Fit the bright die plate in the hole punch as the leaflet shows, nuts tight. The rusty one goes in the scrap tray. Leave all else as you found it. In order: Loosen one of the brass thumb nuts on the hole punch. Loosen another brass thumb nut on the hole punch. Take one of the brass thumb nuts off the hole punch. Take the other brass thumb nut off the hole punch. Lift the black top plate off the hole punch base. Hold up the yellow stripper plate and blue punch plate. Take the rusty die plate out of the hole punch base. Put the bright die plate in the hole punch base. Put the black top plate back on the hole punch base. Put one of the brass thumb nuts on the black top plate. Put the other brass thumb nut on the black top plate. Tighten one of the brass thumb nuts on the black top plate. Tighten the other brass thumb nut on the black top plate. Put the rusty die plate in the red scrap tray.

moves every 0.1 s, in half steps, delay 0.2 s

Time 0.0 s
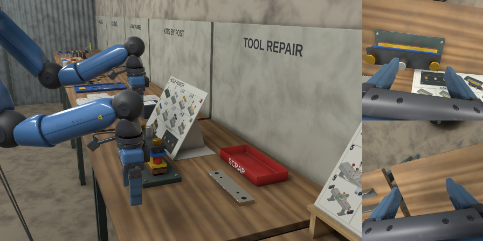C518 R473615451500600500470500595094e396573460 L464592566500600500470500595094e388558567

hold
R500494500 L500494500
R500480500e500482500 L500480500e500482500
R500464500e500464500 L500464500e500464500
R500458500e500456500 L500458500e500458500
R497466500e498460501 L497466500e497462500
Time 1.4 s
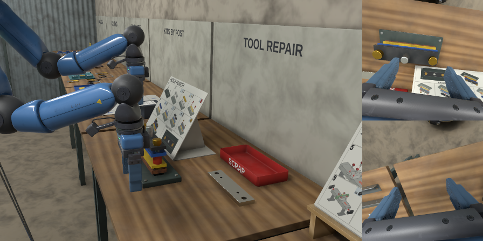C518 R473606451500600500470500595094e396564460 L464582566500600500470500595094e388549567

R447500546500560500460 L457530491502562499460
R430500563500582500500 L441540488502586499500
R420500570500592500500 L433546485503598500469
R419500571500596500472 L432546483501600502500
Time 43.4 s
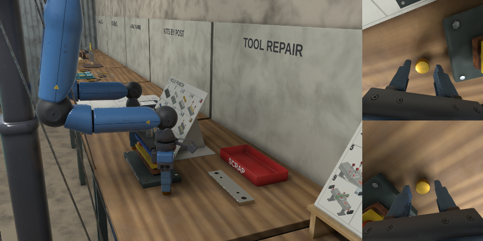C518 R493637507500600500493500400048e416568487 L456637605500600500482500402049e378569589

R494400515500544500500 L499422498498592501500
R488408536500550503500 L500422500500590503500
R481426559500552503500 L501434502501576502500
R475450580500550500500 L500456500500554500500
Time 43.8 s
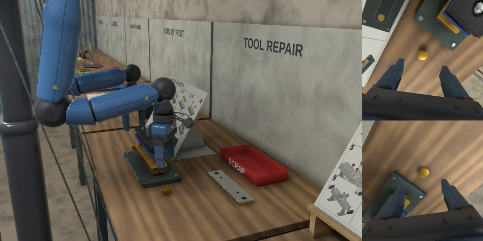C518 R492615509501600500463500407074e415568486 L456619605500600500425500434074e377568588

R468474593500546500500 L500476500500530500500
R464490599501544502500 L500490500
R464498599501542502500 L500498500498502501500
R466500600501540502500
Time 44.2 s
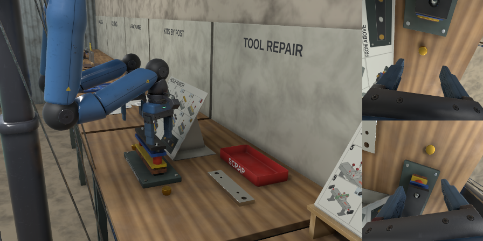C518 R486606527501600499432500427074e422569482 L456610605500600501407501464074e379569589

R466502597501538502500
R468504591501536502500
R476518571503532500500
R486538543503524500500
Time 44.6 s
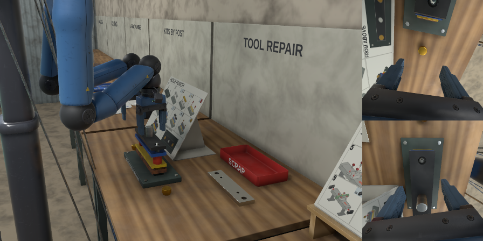C518 R478606548500600499413500450074e433571485 L456610605500600500407500464074e379569589

R494546518501516502500 L500500500
R497540505
R500526500500502500460
R500512500500500500460
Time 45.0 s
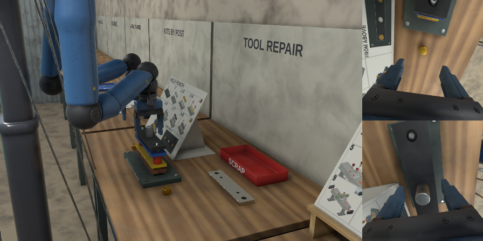C518 R475613556500600500406500465074e436571489 L456610605500600500407500464074e379569589

R500502500502500499460
R500500500502500499460
R500500500500500500460
R500500500500500500490
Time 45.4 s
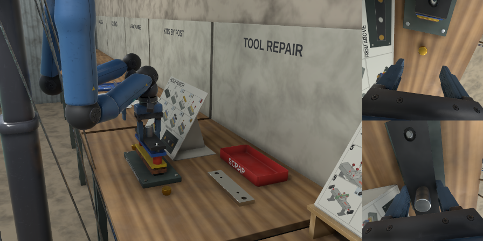C518 R476616556500600500406500465054e436571488 L456611605500600500407500464074e379569589

R500500500500500500490
R500500500500500500490
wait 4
R500486500
R500470500
R496450498
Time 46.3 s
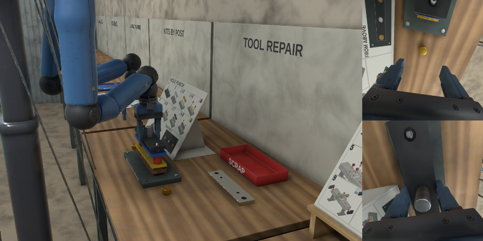C518 R475616556500600500406500465054e436571488 L456611605500600500407500464074e379569589

R490442488 L499496498
R475450466 L501488492
R459472443 L505480481
R446488428 L518484452
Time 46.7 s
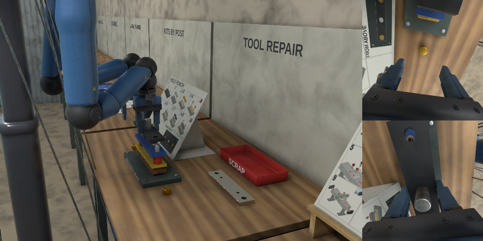C518 R474607554500600500406500465054e436571488 L456610605500600500407499464074e380569589

R441496419 L529494422
R442500416 L538500404
R443508420 L542500399
R447530429 L542500399
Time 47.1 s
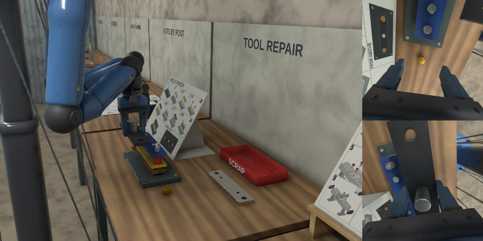C518 R462606538500600500406501465054e427568472 L461607592500600500407500464074e383570592

R456552440 L542500399
R470572457 L542500399
R484584477 L538500404
R492590491 L530500429
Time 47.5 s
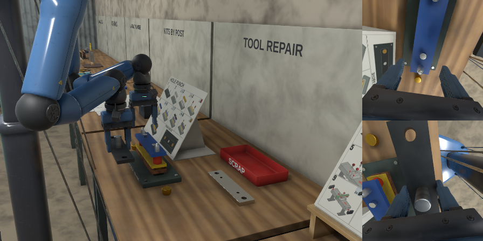C518 R452616523500600500406500465054e420559451 L470607570500600501407500464074e396571594

R497588497 L520500455
R500570503 L509500480
R500548503 L501500494
R500530503
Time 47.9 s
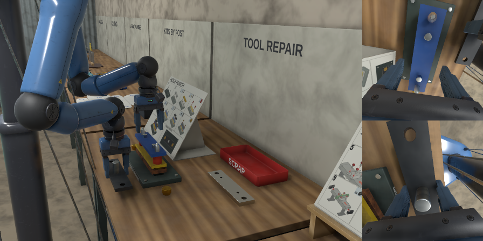C518 R450638520500600500406500465054e420558449 L476607556500600500407500464074e406571589

R500518500
R500506500
hold
R500494500500500500500
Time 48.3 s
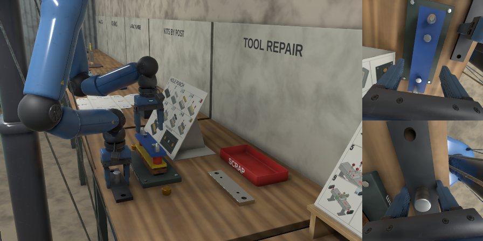C518 R450645521500600500406500465054e421559451 L476608555500600500407500464074e407571589

hold
hold
R498502501500500500520
hold
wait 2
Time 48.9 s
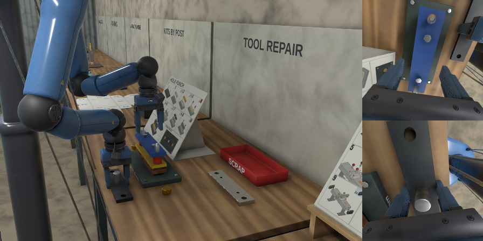C518 R450645521500600500406500465054e421559452 L476607555500600500407500464074e407571589

hold
hold
R499498498 L500502500
R499486498 L500512500
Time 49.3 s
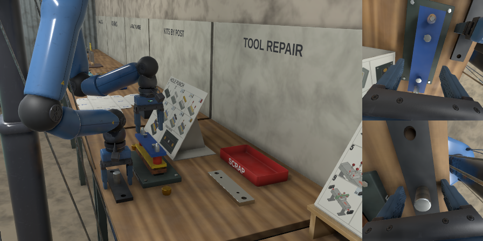C518 R450645521500600500406500465074e421560452 L476608556500600500407500464074e407571589

R500472500 L500526500
R500450500 L500550500
R500434500 L500574500
R500444500 L500586500
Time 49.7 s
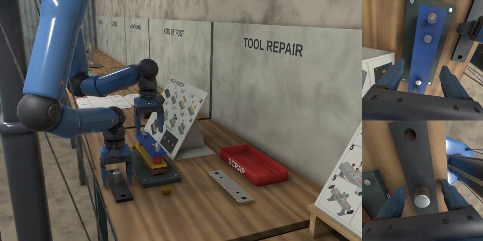C518 R450642521500600500406500465074e421559451 L476611555500600500407500464074e406571589

R500464500 L498586501
R500482500 L498572501
L500556500
L502538499
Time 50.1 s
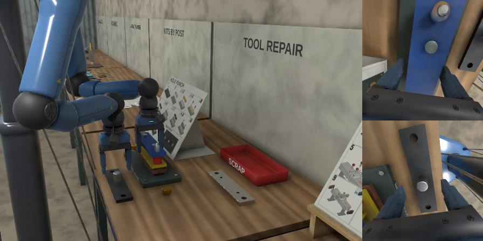C518 R450631521500600500406500465074e419557448 L476629556499600500407499464074e404571590

L500524500
L500512500
L500504500
hold
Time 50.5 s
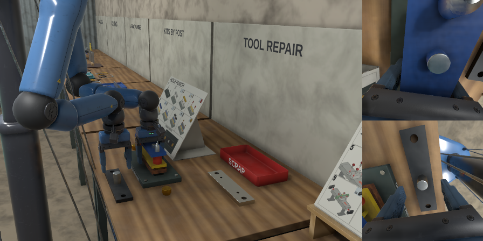C518 R450630521500600500406500465074e419557448 L476638556500600500407500464074e404571590

L500500500502500499460
L500500500502500499460
L500498500500500500460
hold
